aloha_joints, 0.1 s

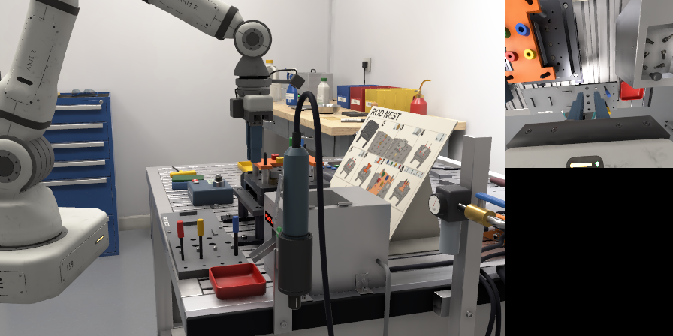R joints -4 14 105 0 61 -16, 535 35 999, 0 1 -100, 34 -94 -1, 19. Torso joints 419. Camera 627 -976 1190, -9 97 -21, 100 9 -1
[-0.071, 0.243, 1.833, 0.008, 1.061, -0.275, 0.17, 0.419]

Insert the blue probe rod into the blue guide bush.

[0.007, 0.242, 1.932, 0.003, 0.965, -0.351, 0.17, 0.419]
